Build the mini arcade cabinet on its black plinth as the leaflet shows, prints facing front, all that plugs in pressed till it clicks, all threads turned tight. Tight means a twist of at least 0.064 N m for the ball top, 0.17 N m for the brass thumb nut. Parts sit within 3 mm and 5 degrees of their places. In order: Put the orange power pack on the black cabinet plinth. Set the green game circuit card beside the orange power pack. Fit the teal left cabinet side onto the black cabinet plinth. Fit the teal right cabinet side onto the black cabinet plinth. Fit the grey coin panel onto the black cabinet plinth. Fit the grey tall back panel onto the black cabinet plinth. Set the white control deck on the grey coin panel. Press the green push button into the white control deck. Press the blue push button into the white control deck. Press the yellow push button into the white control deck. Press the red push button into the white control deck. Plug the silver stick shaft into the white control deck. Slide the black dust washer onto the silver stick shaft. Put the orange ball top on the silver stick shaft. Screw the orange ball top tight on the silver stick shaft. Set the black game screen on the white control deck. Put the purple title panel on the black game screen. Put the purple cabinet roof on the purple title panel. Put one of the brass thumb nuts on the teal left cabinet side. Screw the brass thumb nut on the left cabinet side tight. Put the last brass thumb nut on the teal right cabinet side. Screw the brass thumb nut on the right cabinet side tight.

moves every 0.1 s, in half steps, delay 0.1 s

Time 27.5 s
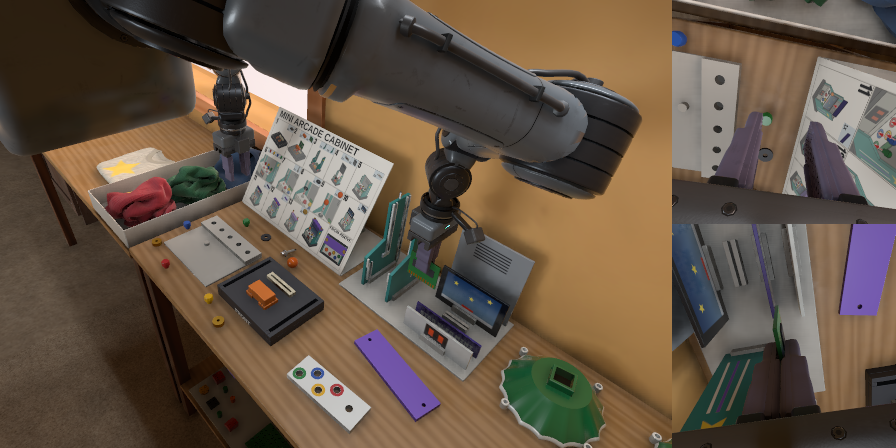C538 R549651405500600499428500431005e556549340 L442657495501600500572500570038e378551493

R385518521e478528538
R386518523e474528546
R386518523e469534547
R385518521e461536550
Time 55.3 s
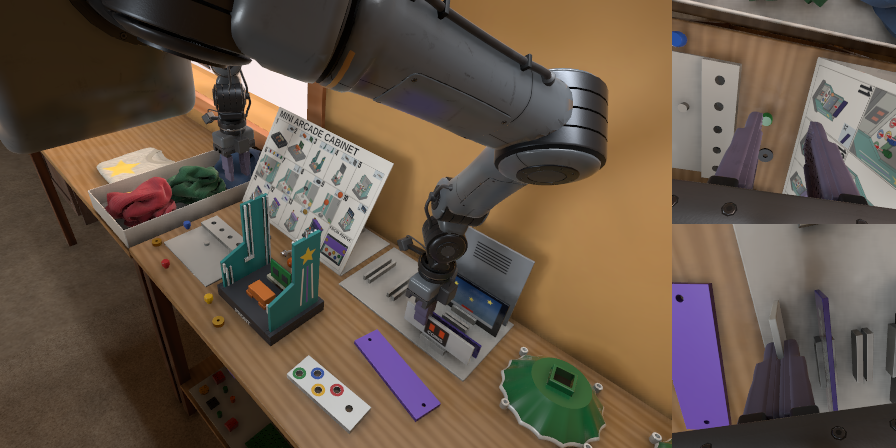C538 R554674393500600501572499569004e555547344 L442657495501600500572500570038e378551493

R449418476
R424434465497500499500
R405458456
R398476454
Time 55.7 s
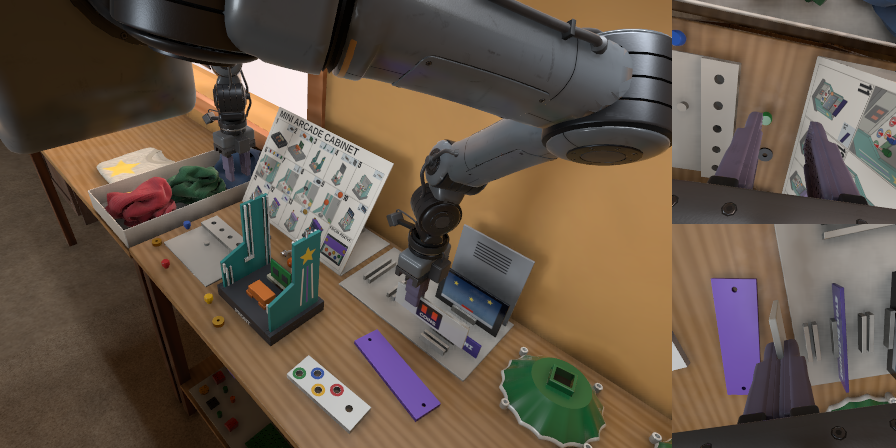C538 R546658388501600500572499569004e560537335 L442657495501600499572500570038e378551493

R395488451498498501500
R395490453e495514506
R392490462498500501500e491522526
R389492472497500499500e486532548
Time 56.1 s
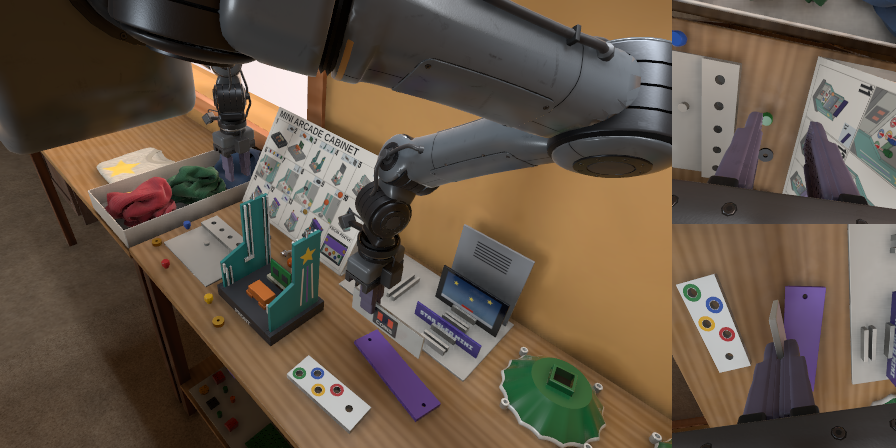C538 R520652377502600499572499570004e560539332 L442657495501600499572500570038e378551493

R387492495
R389490520
R397488545498500501500
R404488563497500499500
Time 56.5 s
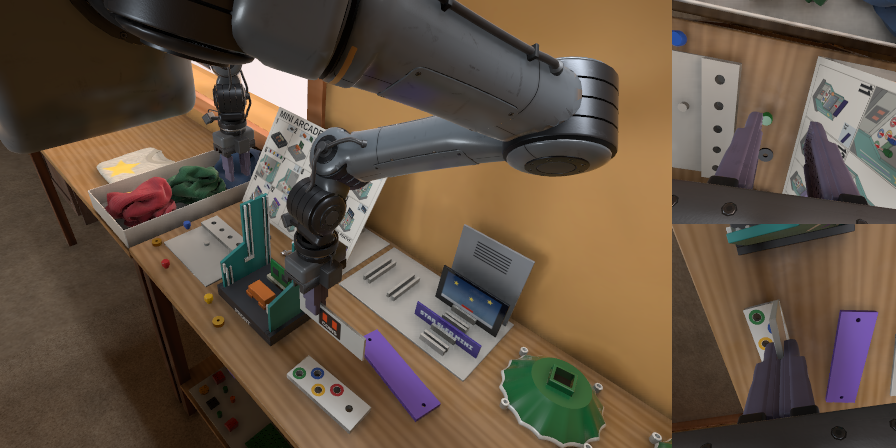C538 R496650376502600499572499570004e555547348 L442657495501600500572500570038e378551493

R412490575
R416492581e425496622
R418492580498500501500e419476622
R421492583e417474603
